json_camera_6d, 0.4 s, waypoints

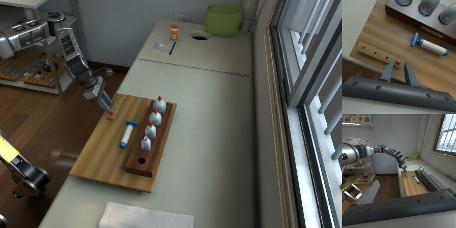R -458 110 617, 27 -61 75, 95 3 -32, 110. L -259 -34 1082, 38 67 63, -2 69 -72, 30. Base. Camera 1510, 5 -72 -69
{"right": {"position": [-0.458, 0.110, 0.617], "rotation": [-0.173, -0.794, -0.582, 0.946, 0.031, -0.323], "gripper": 0.110}, "left": {"position": [-0.259, -0.034, 1.082], "rotation": [0.924, -0.264, -0.276, -0.018, 0.692, -0.722], "gripper": 0.030}, "base": [0.000, 0.000, 0.000]}

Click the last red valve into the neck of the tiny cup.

{"right": {"position": [-0.458, 0.110, 0.617], "rotation": [-0.173, -0.794, -0.582, 0.946, 0.031, -0.323], "gripper": 0.110}, "left": {"position": [-0.254, -0.010, 1.105], "rotation": [0.924, -0.264, -0.277, -0.019, 0.692, -0.722], "gripper": 0.030}, "base": [0.000, 0.000, 0.000]}
